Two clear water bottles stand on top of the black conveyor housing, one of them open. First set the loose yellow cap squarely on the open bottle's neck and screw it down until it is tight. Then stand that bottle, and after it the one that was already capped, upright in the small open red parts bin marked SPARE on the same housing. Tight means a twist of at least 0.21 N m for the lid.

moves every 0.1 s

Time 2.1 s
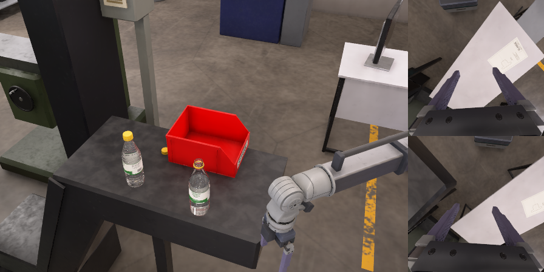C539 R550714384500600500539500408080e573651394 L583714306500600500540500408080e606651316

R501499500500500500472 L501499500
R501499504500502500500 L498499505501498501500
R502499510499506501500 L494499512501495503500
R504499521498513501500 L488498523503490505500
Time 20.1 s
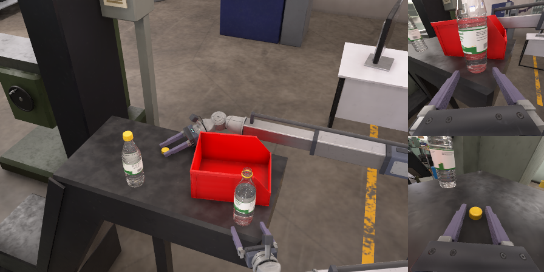C539 R464732513412532466464500593046e543712525 L537728420482526595598500518080e573712363

hold
hold
R502498500500500500500
hold
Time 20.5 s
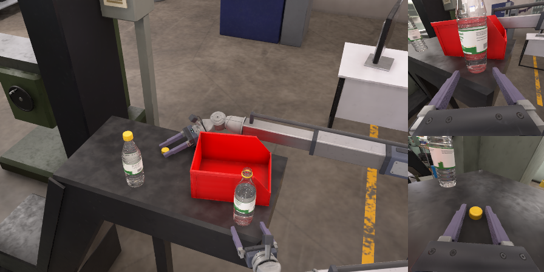C539 R464733513412533466464500593046e543712525 L537728420482526595598500518080e573712363

R501498500500500500495
hold
hold
hold
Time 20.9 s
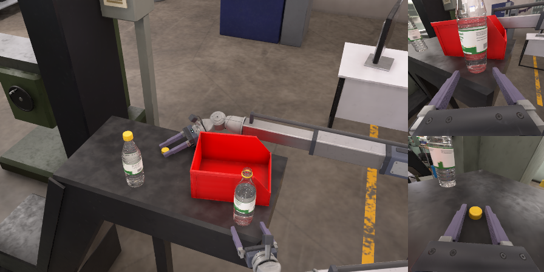C539 R464733513412533466464500593041e543712525 L537728420482526595598500518080e573712363

R502497499500500500495
R502497499500500500495
R501498499500500500495
R501498500500500500495
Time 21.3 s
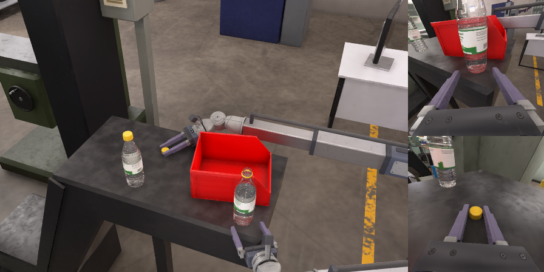C539 R464733513412533466464500593034e543712525 L537728420482526595598500518080e573712363

R501498499500500500495
R501497499500500500495
R501497499
R501498500500500500495
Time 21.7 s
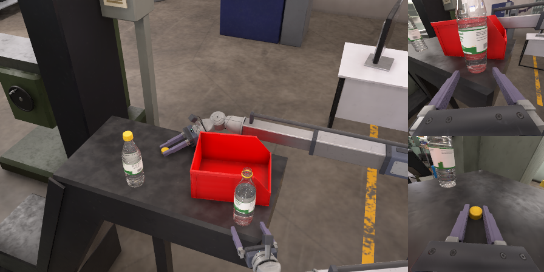C539 R464733513412533466464501593031e543712525 L537728420482526595598500518080e573712363

hold
hold
R502497499
R502495499500500501504 L502496499
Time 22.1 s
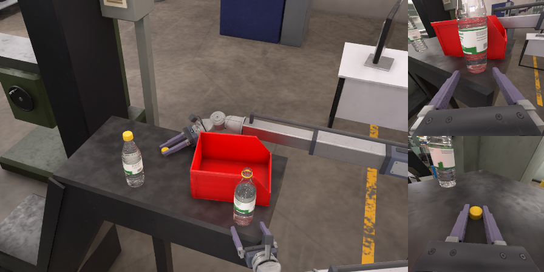C539 R464732513412533466464501593031e543712525 L537728420482526595598500518080e573712363

R501490499e501493499 L502491499e499493500
R501484500e500486500 L502484499e499486500
R501478499e500480500 L501478500e499480500
R502473499e501478500 L501474500e499478500
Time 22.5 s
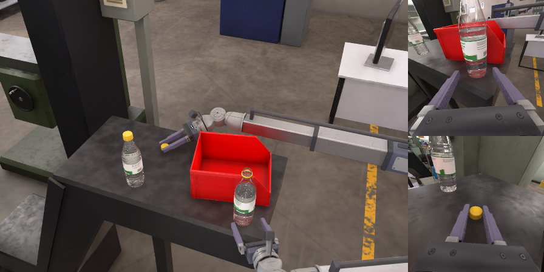C539 R464727513412532466464500593031e543707525 L537722420482525595598500518080e573707363

R502469499e501476500 L501470500e499476500
R502467500e502476500 L502468499e499476499
R501468500e501476500 L502469499e499476499
R501471500e500476500 L501472499e499476500
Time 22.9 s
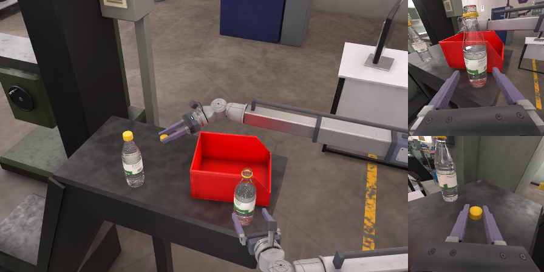C539 R464715513411531466464500593031e543697525 L537711420482524595598500518080e574697363

R501473499501500498500e500477500 L501473500e499477500
R502472499e500476500 L501472500e499476500
R502471499e500477500 L502472499e499477500
R502471499e500476500 L502472499e499476500
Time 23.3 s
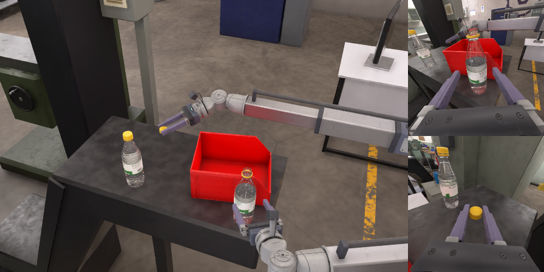C539 R464706513411531466464500593031e543687525 L537701420482524595598500518080e573687363

R501470500e500476500 L502471499e499476500
R501471499e500476500 L501472499e499476500
R501471500e500476500 L501472499e499476500
R502472499e500476500 L501473499e499476500
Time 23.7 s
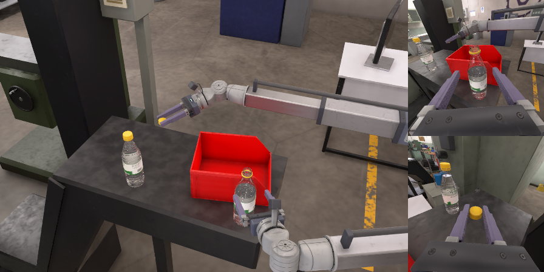C539 R464696513411531466464500593031e543677525 L537691420482524595598500518080e573677363

R502471499e500476500 L502471500e499476500
R502471499e500476500 L502472500e499476500
R501471499e500476500 L502472500e499476500
R501473499e499477500 L501474499e499477500
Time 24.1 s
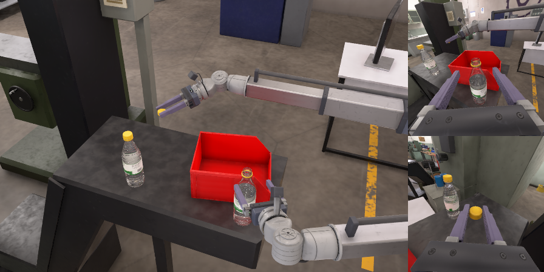C539 R464686513411531466464500593031e543667525 L537681420482524595598500518080e574667363

R501477499e499476500 L501478499e499476501
R502484500e499483500 L501484499e499483501
R502491500e500491500 Le499492501
L502497499
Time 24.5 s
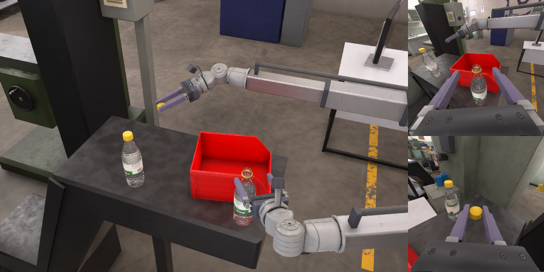C539 R464681513412533466464500593031e543660525 L537676420482526595598500518080e573660363

R501497499
R501497499
hold
hold
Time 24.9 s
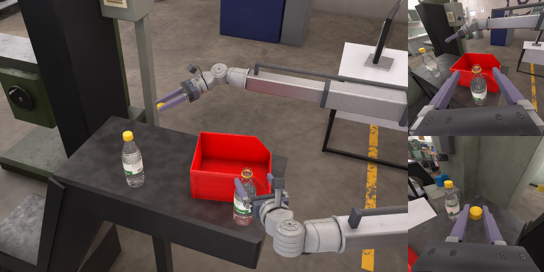C539 R464681513412532466464500593031e543660525 L537676420482526595598500518080e573660363

R508497494500497500500 L501504501497501500500
R516497487500494500500 L500510502494501499500
R528495478500489501500 L500519504490502498500
R536494471500485502500 L501525505487502498500
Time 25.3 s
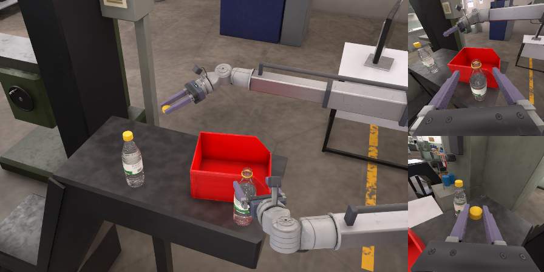C539 R471680507415531457454500589031e546660524 L537682422485535592599500516080e572660365

R541493467499483502500 L501528507485502498500
R542493466499483501500 L500528507485502498500
R541494467499483501500 L500527507485502497500
R536494470499484501500 L500524505487502498500
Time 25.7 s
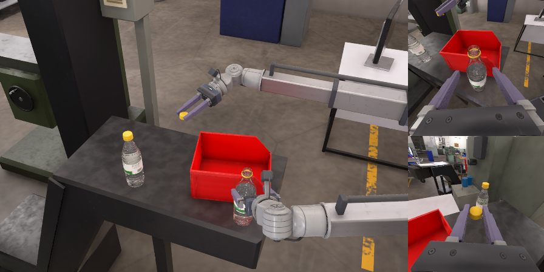C539 R487679494427529438436500576031e556660523 L536693425489553584599500514080e569660372

R527495477499488501500 L500518504490501499500
R519496485499492501500 L500511502493501499500
R510496492 L501505500
hold
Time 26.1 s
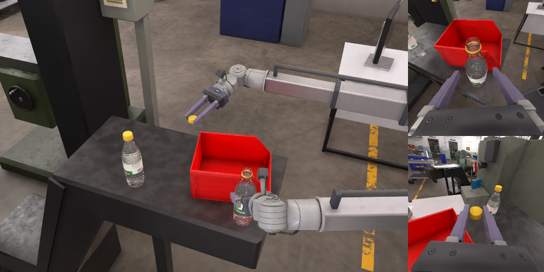C539 R493678488433528431428500570031e559660522 L536698426490560579599500512080e567660376

hold
hold
L501501503498500500500
L501505507496499500500
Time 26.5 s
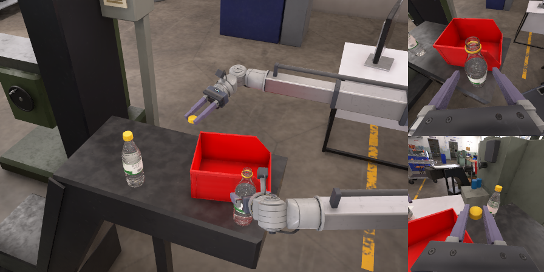C539 R493678488433528431428500570031e559660522 L536699426490561578599500512080e567660377

L500509512494499500500
L499511514492500499500
L499511514492500499500
L499509512493500499500
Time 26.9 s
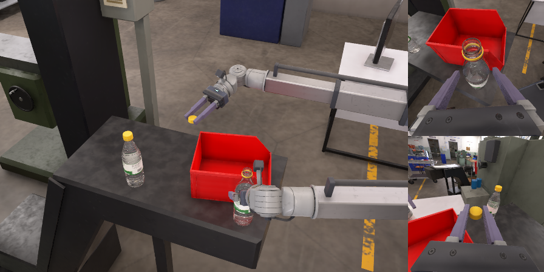C539 R493678488433528431429500570031e559660522 L535703432491569572599500513080e566660385

R502498499 L500506508495500500500
L500503504497500500500
L501501501498500500500
hold
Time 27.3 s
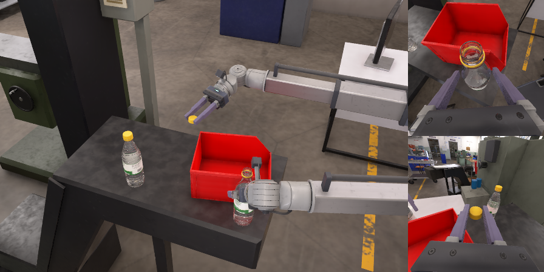C539 R493678488433528431428500570031e559660521 L535705434491572569599500513080e566660389

hold
L502498500
hold
hold
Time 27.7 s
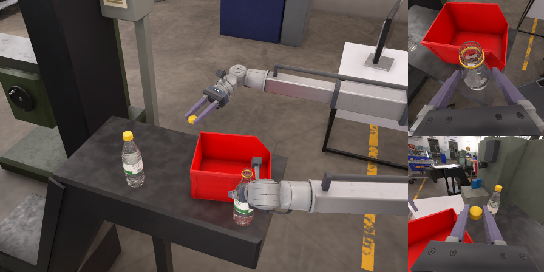C539 R493678488433528431429500570031e559660522 L535705434491572569599500513080e566660390

L501498499500500500460
L501498499500500500460
L501498499500500500460
hold
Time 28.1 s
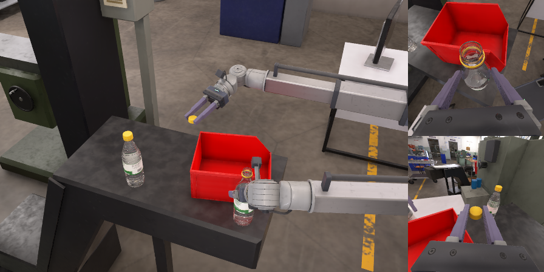C539 R493678488433528431429500570031e559660522 L535705434491572569599500513069e566660389

L501498500500500500460
L501498499500500500460
R502498498500499500500 L501498499500500500490
R506498495500497500500 L501498499500500500490
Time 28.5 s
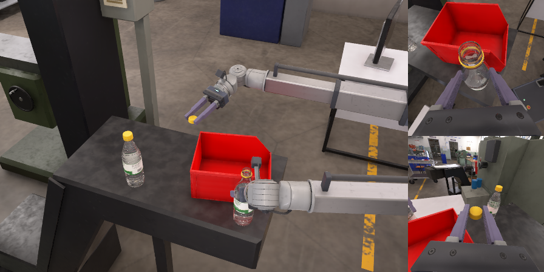C539 R493678488433528431428500570031e559660522 L535705434491572569599500513064e566660389

R512497489500495500500 L501498499500500500490
R522496481499491501500
R530495473499488501500
R537494467499485501500
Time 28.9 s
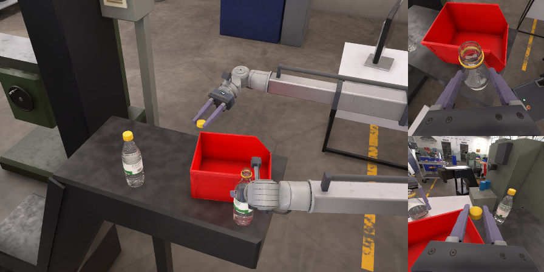C539 R502677480443527422420500559031e561660520 L535705434491572569599500513064e565660389

R541494463498483501500
R543493462498482501500
R544493461498481501500 L502498500500499500500
R543494460498482501500
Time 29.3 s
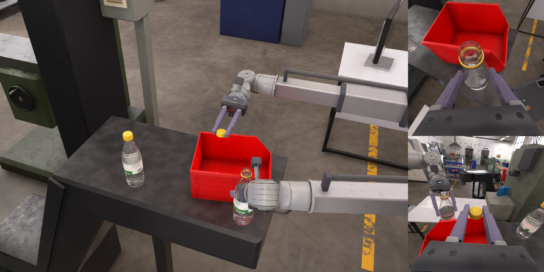C539 R519675465463524410407500538031e566660513 L535705434491572569599500513064e566660389

R541494461499482500500
R539495461499483500500 L501498499
R535496462499485500500
R527498464500489500500 L501498499500499500500
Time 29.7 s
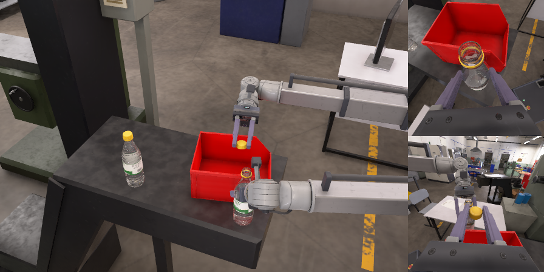C539 R533674449483522404402500517031e568660503 L535705434491572569599500514064e566660390

R517500470501492500500
R509501477
R504501485502498500500
R501500492
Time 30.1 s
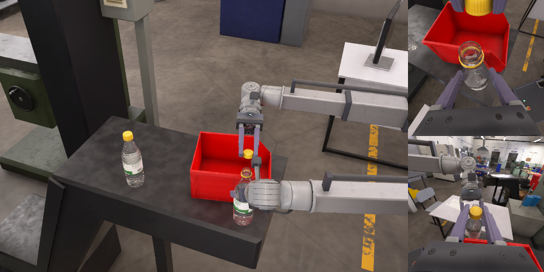C539 R536675441489524404401500512031e568660495 L535705434490572569599500514064e566660390

R501499497
hold
R502498499
hold
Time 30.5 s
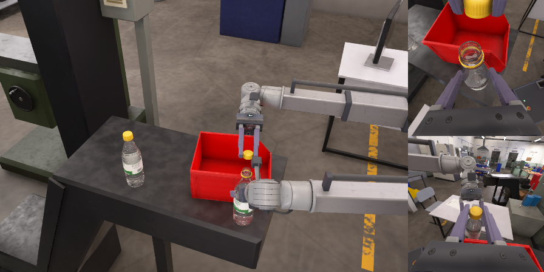C539 R536675441489524404401500512031e568660495 L535705434490572569599500514064e566660390

R501498497
R500498493
R500498487
R499499483
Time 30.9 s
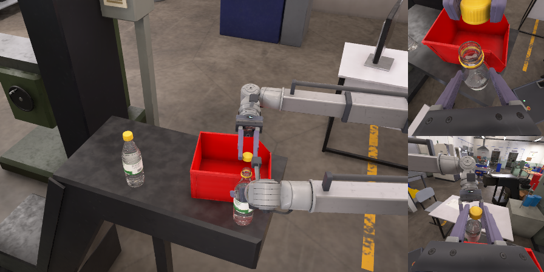C539 R535675438489524404401500512031e567660493 L535705434490572569599500514064e566660390

R499499480
R499500480501501500500
R500502483502501500500
R500504486503500500500
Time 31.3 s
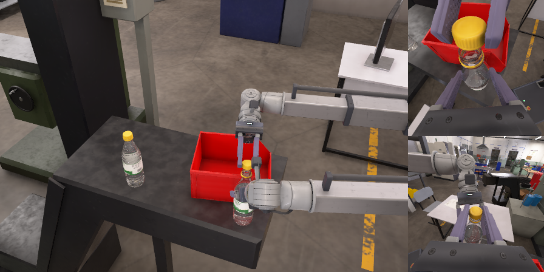C539 R535676431488525404401500512031e567660486 L535705434490572569599500514064e566660390

R500506491504500500500
R501508496505500500500
R502507499504500500500
R502505499504500500500
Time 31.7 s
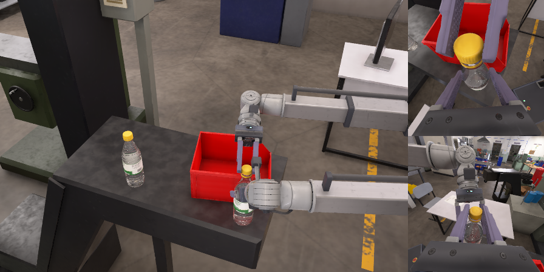C539 R534680429488531406401500512031e566660484 L535705434490572569599500514064e566660390

R501503499
hold
hold
R501500499501505500500 L502498499500495500500
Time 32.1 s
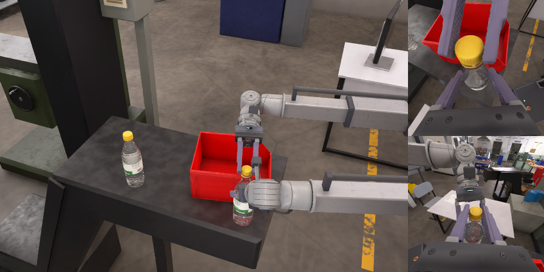C539 R534680429488532406401500512031e566660483 L534705434490572569599500515064e566660390

R500500500501510500500 L501498499500490500500
R500500500501515500500 L501498499500485500500
R499500499501519500500 L501498499500482500500
R499500499501521500500 L501498498500479500500
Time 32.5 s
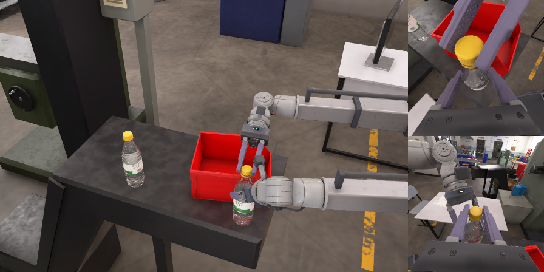C539 R534680429472532410405500530031e576660481 L534705434477572565595500532064e574660391

R499500499501521500500 L501498498501479500500
R498500500501521500500 L500498499500479500500
R498500500501521500500 L500498499500479500500
R499500500501521500500 L500498499500479500500
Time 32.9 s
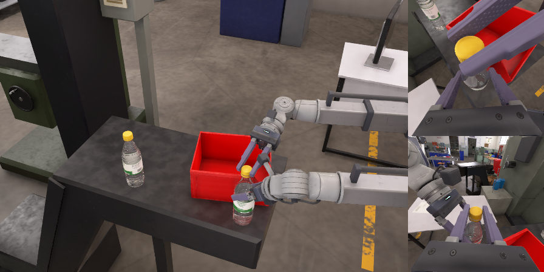C539 R533680430444532423419500559031e591660475 L534705434458572555579500561064e584660396

R499500500501521500500 L501498498501479500500
R499500500501521500500 L501498498501479500500
R499500500501520500500 L500498498500480500500
R500500499501517500500 L501498498500484500500
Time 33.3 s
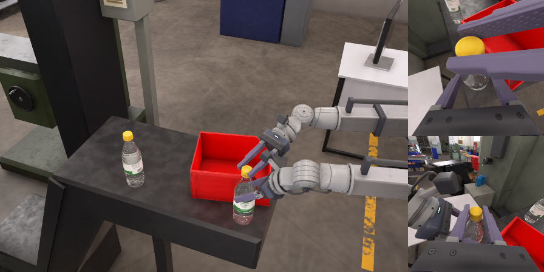C539 R532680430427532440436500577031e603660466 L533705434446572543562500579064e592660403

R500500499500512499500 L501498498500488501500
R500499499500506499500 L501498499
hold
hold
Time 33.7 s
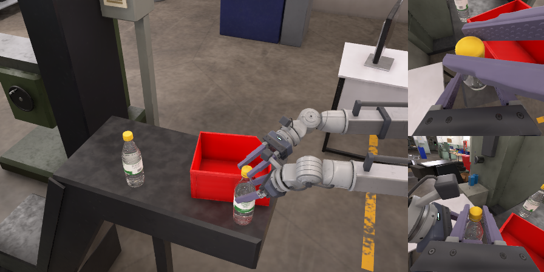C539 R532680431421532448445500584031e607660462 L533705434441572537553500585064e595660406

R500499498500500500514
R501499498500500500512
hold
L501498499500499500500
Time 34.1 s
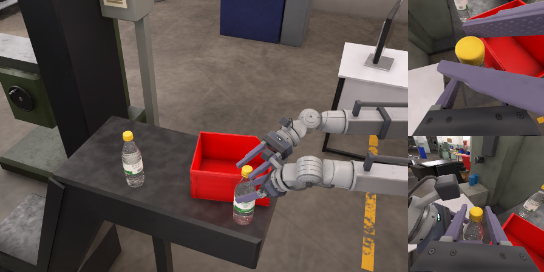C539 R532681430421532448445500584043e607660462 L533705434441572537553500585064e595660406

L501498499500500500500
R501499499500495500500 L501498499500505500500
R502499498500490500500 L501498499501510500500
R502499498500485500500 L501498499501515500500
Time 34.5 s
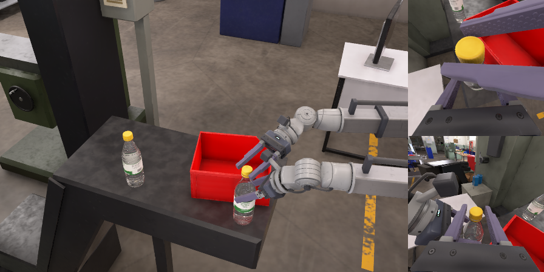C539 R532681430424533443440500580043e604660464 L533705434444572540558500581064e594660404

R502498498500482500500 L502498500500518501500
R502498498500480500500 L502498500500520501500
R503499498500479500500 L501498500500521501500
R504498498500479500500 L502498500500521500500
